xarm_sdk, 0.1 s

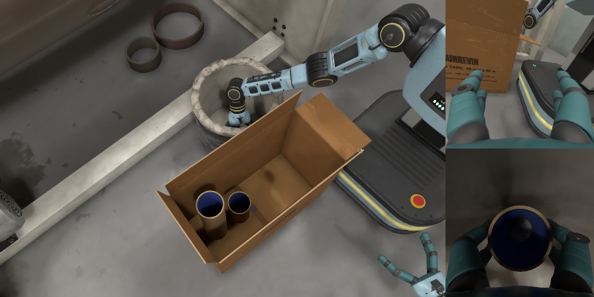R 378 -481 135, 21 37 -90, 87 -49 0, 70, tips 19 -43 131, 19 44 131, -19 46 132, -19 -44 131. L 344 165 351, -31 -94 -16, -93 26 25, 112, tips 19 66 131, 19 -66 131, -19 -66 131, -19 66 131. Camera 791 -46 1356, -24 -33 -91, -76 65 -4
right.set_servo_cartesian([377.9, -481.0, 134.6, -180.0, -25.5, 60.5])
right.set_gripper_position(534)
right.move_thumb(18.8, -42.6, 131.1)
right.move_index(18.6, 43.7, 131.3)
right.move_middle(-18.6, 45.6, 131.9)
right.move_ring(-18.6, -44.1, 131.4)
left.set_servo_cartesian([343.7, 164.6, 350.6, 122.2, -72.8, -49.1])
left.set_gripper_position(850)
left.move_thumb(18.6, 66.1, 131.0)
left.move_index(18.6, -66.1, 131.0)
left.move_middle(-18.6, -66.1, 131.0)
left.move_ring(-18.6, 66.2, 131.0)

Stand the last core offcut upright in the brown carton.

right.set_servo_cartesian([374.5, -487.2, 150.6, -180.0, -25.5, 60.5])
right.set_gripper_position(419)
right.move_thumb(18.8, -34.3, 131.0)
right.move_index(18.6, 27.8, 130.9)
right.move_middle(-18.6, 35.8, 132.2)
right.move_ring(-18.6, -31.4, 131.0)
left.set_servo_cartesian([343.7, 164.6, 350.6, 122.3, -72.9, -49.2])
